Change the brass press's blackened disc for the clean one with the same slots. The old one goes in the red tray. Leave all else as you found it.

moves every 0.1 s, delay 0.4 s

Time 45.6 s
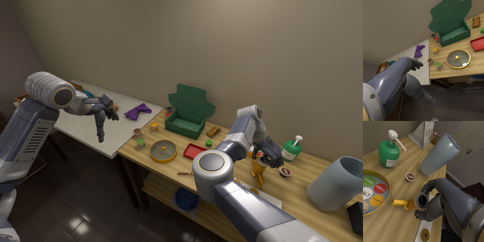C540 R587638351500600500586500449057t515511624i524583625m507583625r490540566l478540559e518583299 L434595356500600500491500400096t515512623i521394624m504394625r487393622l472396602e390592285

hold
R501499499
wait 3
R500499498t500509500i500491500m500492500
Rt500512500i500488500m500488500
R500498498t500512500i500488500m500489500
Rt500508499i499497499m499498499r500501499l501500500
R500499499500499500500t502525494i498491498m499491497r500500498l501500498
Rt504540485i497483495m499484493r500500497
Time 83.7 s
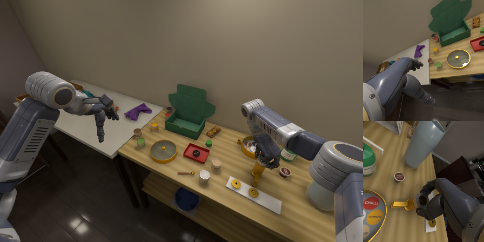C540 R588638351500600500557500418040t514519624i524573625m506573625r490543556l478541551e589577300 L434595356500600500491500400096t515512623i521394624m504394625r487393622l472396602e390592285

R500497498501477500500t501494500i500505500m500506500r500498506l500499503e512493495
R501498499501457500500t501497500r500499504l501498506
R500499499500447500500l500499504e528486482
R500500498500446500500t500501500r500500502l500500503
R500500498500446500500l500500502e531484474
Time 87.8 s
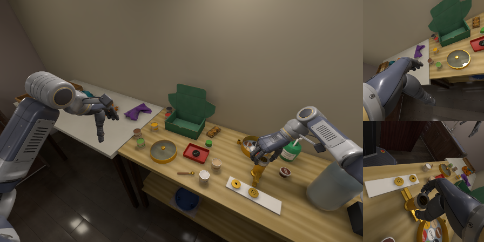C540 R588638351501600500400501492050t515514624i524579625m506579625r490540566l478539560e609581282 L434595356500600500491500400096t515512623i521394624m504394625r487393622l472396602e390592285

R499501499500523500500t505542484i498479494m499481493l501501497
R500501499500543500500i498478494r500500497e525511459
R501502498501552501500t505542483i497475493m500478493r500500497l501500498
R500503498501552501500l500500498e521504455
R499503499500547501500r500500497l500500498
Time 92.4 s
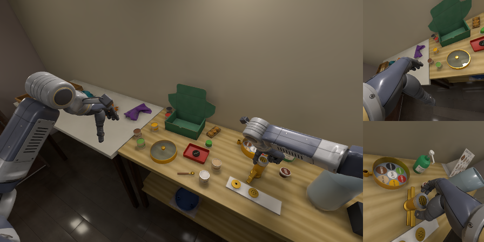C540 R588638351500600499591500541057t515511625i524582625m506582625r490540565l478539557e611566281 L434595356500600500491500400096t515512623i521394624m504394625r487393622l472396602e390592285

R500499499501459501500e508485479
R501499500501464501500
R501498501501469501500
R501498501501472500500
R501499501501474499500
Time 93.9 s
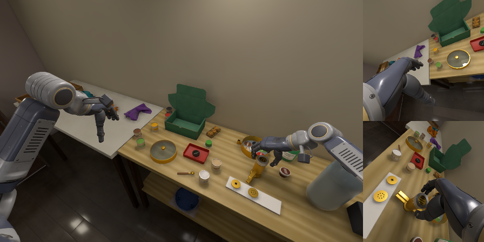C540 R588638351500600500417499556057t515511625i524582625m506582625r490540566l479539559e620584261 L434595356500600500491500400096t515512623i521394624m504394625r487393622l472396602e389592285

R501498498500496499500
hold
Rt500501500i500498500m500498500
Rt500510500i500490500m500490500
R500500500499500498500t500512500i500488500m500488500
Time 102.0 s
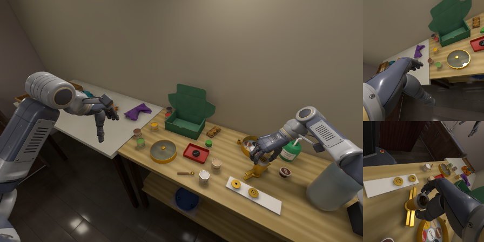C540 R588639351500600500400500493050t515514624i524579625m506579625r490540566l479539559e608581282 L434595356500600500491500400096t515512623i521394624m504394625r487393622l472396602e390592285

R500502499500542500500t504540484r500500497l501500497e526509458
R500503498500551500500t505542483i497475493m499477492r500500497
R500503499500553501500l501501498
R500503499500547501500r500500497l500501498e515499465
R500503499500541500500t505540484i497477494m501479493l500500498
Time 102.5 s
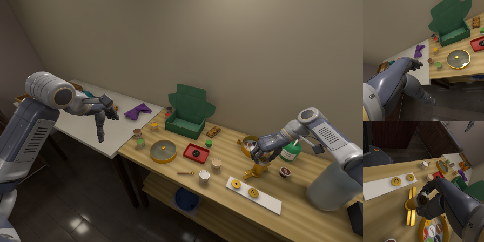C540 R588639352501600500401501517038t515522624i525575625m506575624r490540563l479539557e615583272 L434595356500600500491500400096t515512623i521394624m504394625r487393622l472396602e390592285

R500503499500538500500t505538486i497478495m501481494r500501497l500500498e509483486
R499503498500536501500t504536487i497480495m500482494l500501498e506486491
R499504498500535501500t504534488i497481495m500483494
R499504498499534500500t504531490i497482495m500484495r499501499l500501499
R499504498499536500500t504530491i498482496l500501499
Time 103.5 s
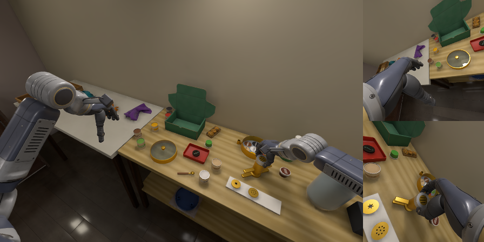C540 R588640352499600500515500599039t515521624i524574625m506574625r490542557l478542551e622579258 L434595356500600500491500400096t515512623i521394624m504394625r487393622l472396602e390592285

R501505499499556500500i497480494r500501500e466512545
R501505499498556500500t504537487e463511542
R501504498498556500500t505538486i497480495e461510538
R501505498498556500500t505540485i497479495m500482495e460508534
R500506497498556500500m501482494e463495532
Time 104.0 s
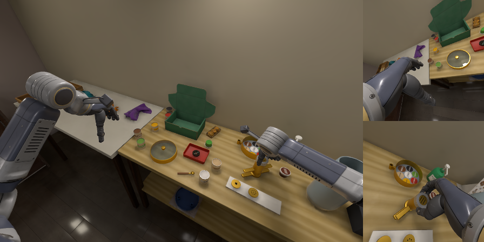C540 R588639352499600501584501555039t515521624i524574625m506574625r490543556l478542551e614584274 L434595356500600500491500400096t515512623i521394624m504394625r487393622l472396602e390592285

R500506497498556500500i498479494e467478530
R500505497499553501500e470475527
R500505498499533501500e480485514
R500505498499512501500t503539486m499483495
hold
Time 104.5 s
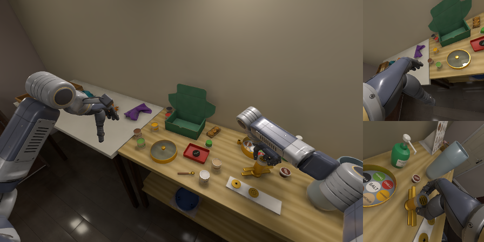C540 R588639352500600501589501455038t517520624i523574625m505573624r490543556l478542551e595586293 L434595356500600500491500400096t515512623i521394624m504394625r487393622l472396602e390592285

hold
R500505498t502538486i497480495m500484495
hold
hold
hold
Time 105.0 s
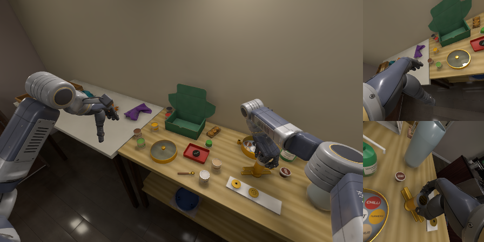C540 R588639352500600501556500417038t517520624i524573625m506573624r490543556l478542551e587578300 L434595356500600500491500400096t515512623i521394624m504394625r487393622l472396602e390592285

hold
Rt502537487i498481495
hold
hold
hold
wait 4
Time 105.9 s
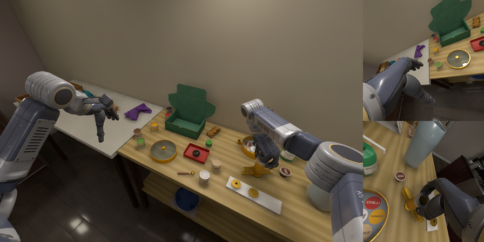C540 R588639352500600501556500417038t516520624i524574625m506573624r490543556l478542551e587578300 L434595356500600500491500400096t515512623i521394624m504394625r487393622l472396602e390592285

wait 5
R500504498t501534489i498483496m500486496
R500503498t500516497i499492499m500494499
R500502498t500499500i500501500m500500501
R500501498500499500500t500498500i500502500m500501500
R500500498t501498500i500503500m500503500
R500499498500495500500t500497500i500504500m500504499e501496501
R500498498500477500500t500491500i500508500m500509500r500499502l500499501e512492495
R500498498500457500500t500493500i500505500m501506500r500498506l501498505
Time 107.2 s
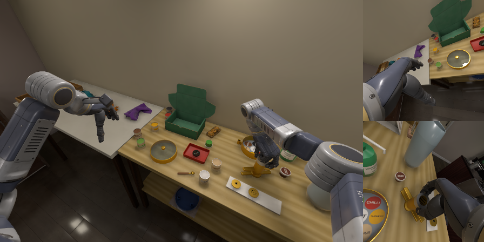C540 R588639352500600500556500417042t515518625i524575625m505574625r490543556l478542551e587578300 L434595356500600500491500400096t515512623i521394624m504394625r487393622l472396602e390592285

R500499498500447500500t500496500r500499504l500499503e529489483
R500499499500445500500r500497504l501499506
R499500499500445500500t499501500r500498504l500499504e532486474
R499499499500445500500
R499499498500445500500e532485466
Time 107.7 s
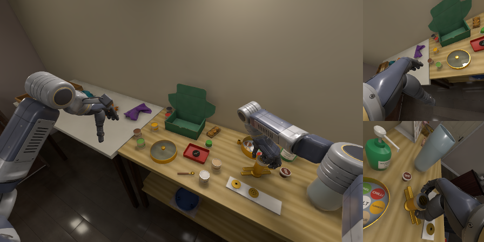C540 R588639352500600501581500441057t516510625i524582625m506582625r490542558l478541553e594575296 L434595356500600500491500400096t515512623i521394624m504394625r487393622l472396602e390592284

R499499498500445500500t500501500r500500502l501500501
R499499499500445500500e527488460
R500499499501446501500r500501501e523488460
R500499499501453501500r500501501e516489468
R500499499501460501500e508485480
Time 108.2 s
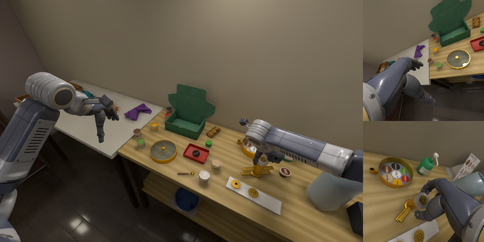C540 R588639352500600499587500550057t515511625i524582625m506582625r490539564l478539558e614566277 L434595356500600500491500400096t515512623i521394624m504394625r487393622l472396602e390592285

R500499500501464501500
R501498501501468500500
R501498501501471500500
R502499500501472500500
R501499500501472500500
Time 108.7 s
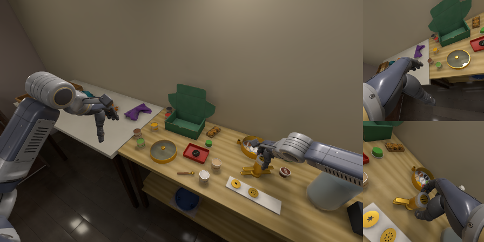C540 R587639351500600499521501598056t515511625i524582625m506582625r490540566l479539559e621560263 L434595356500600500491500400096t515512623i521394624m504394625r487393622l472396602e390592285

R500499500500469499500e500548495
R500499500500466499500e494556502
R500500499501463500500e487551511
R500500499501456500500e481537526
R500501498500449499500
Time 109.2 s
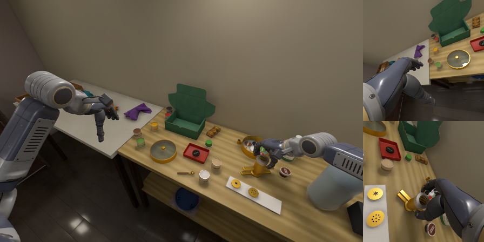C540 R588639352500600499466501594056t515511625i524582625m506582625r490540566l479539559e623565258 L434594356500600500491500400096t515512623i521394624m504394625r487393622l472396602e390592285

R499501499500445499500
R499500500500447499500
R499499499500465499500
hold
hold
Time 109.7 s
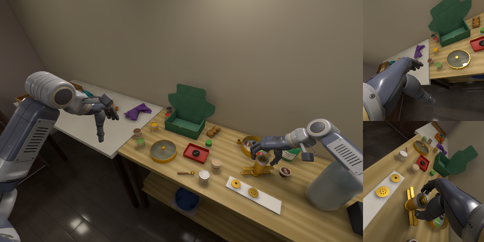C540 R588639352500600500406500534056t515511625i524582625m506582625r490540566l479539559e613586273 L434594356500600500491500400096t515512623i521394624m504394625r487393622l472396602e390592285

hold
R501499499500500500500
hold
R499499500t500507500i500492500m500493500
R499499500t500512500i500488500m500488500
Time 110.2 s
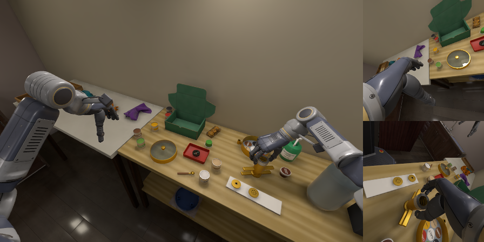C540 R588639351500600500400500493056t515511625i524582625m506582625r490540566l479539559e608583282 L434595356500600500491500400096t515512623i521394624m504394625r487393622l472396602e390592285

R500499500501500499500t500512500i500488500m500488500
R500499500t500501500i500499500m500495500
Rt501514497i499494498m500495498r500500499
R500500500500501500500t503531491i498486496m499488495r500500497l500500498
Rt505545482i497478494m499480492
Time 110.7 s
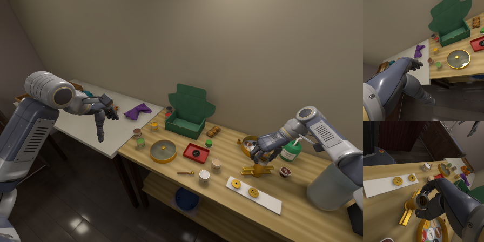C540 R588639352500600500400500493042t515517625i524575626m506575625r490540566l479539559e607583282 L434595356500600500491500400096t515512623i521394624m504394625r487393622l472396602e390592285

R499499499500501500500r500500497l500500497
R499499499500511500500t505544482i497475493m499478492r500500497e507500492
R500501499500530500500t504543483r500500497l501501498
R501502498500545500500r500500497l501501498e526512456
R501503498500551500500
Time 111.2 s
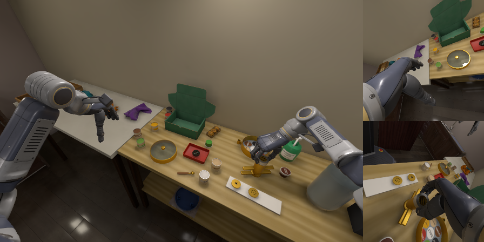C540 R588639352500600500400501494039t515520624i524574625m506573625r490540564l479539558e607583282 L434595356500600500491500400096t515512623i521394624m504394625r487393622l472396602e390592285

R501504499500550501500t505542483i498476493m500479492r500500497l500500498
R500503499501546501500e514500467
R499503499500542500500t505541484r500501498l500500498
R499503499500539500500
R499503498500537501500t505540485i496478494m500480493r499501499l500501498e503496493
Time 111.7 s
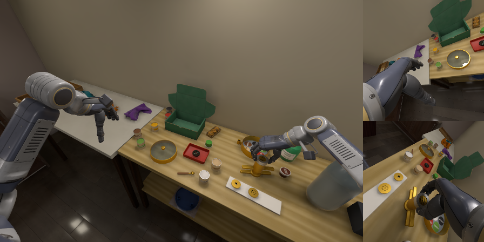C540 R588639353501600499419501558039t514520624i524574625m505573625r491540560l479540554e618588262 L434595356500600500491500400096t515512623i521394624m504394625r487393622l472396602e390592285

R499504498500537501500
R499504498499538500500r499501499
R500505498499539500500
R500506499499543500500t506541484i498477494r500501499
R501507499499548500500e484512531
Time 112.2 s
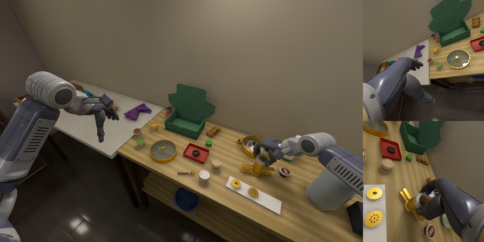C540 R588640353500600500475500597039t514520624i525573625m505573625r490541557l479541552e622584255 L434595356500600500491500400096t515512623i521394624m504394625r487393622l472396602e390592285

R501508499499552500500e479509539
R501508499498553500500e472511544
R501509499498552500500e468512542
R501509499498548499500e468510537
R500509498498542500500t507541485i497480494r500501500e470507531
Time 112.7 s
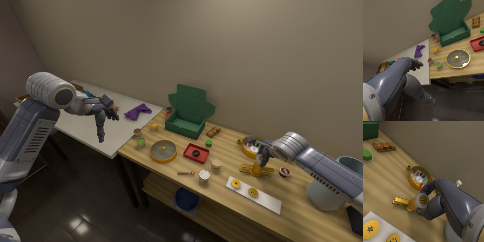C540 R588640353499600501559500581039t513520624i524573625m506573625r490542556l478541551e616589268 L434595356500600500491500400096t515512623i521394624m504394625r487393622l472396602e390592286

R500509498498535500500
R500509497498526500500m499481494
R500508497498513501500
hold
hold
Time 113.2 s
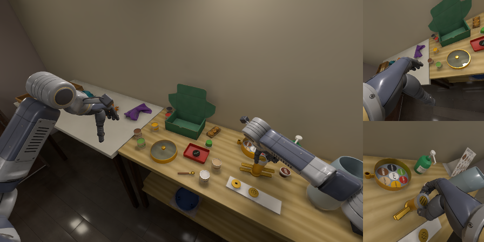C540 R588640353500600501600500507038t510519624i524572625m506573624r490542556l478541551e601592286 L434595356500600500491500400096t515512623i521394624m504394625r487393622l472396602e390592285

R501508497499501500500
Rt509542484i497480494m500480493
hold
hold
Rt508544483i498479494
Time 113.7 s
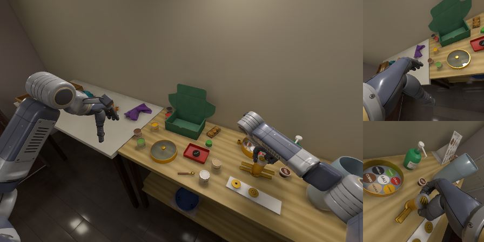C540 R588640353500600501600500491038t509519624i524571625m506573624r490543556l478541551e599592288 L434595356500600500491500400096t515512623i521394624m504394625r487393622l472396602e390592285

R500508499
hold
hold
Rt509543484
hold
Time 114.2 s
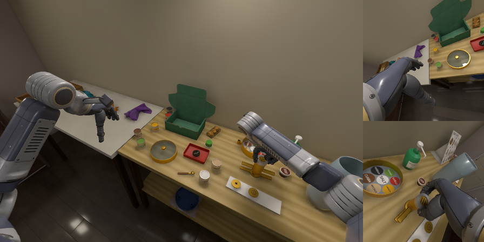C540 R588640353500600501599500490038t509519624i524571625m506573624r490543556l478541551e599592288 L434595356500600500491500400096t515512623i521394624m504394625r487393622l472396602e390592286

Rt509542485
R501508499499501501500
R501509499499506501500t510541486i497481495m499481494
R501509499499512501500
R501509499499517501500
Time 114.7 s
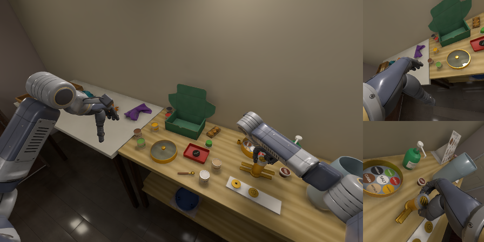C540 R588640353501600501599500490038t508519624i525571625m507573624r490543556l478541551e599592288 L434595356500600500491500400096t515512623i521394624m504394625r487393622l472396602e390592286

R501509498499519501500
R500509498499518501500t513539487i496483495e489496510
R500509498499516501500e493489510
R500507498499510501500t515536488m499482494
hold
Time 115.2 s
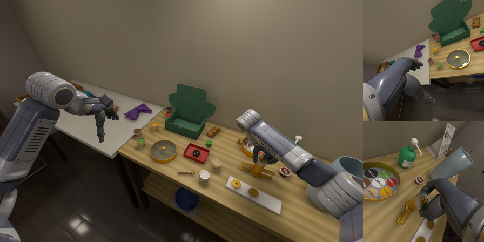C540 R588640353500600501596500471037t504520623i525570625m507573624r490543556l478541551e594593291 L434595356500600500491500400096t515512623i521394624m504394625r487393622l472396602e390592286

hold
Rt515538488
Rt514540487i497481495m500481494
Rt514541485i497480494m500480493
R501507499
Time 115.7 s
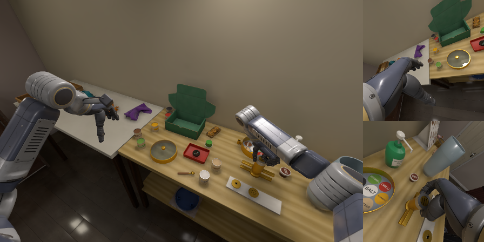C540 R588640353500600500589500454037t503520623i525570625m506573624r490543556l478541551e593589294 L434595356500600500491500400096t515512623i521394624m504394625r487393622l472396602e390592285

hold
Rt511541485
hold
hold
hold
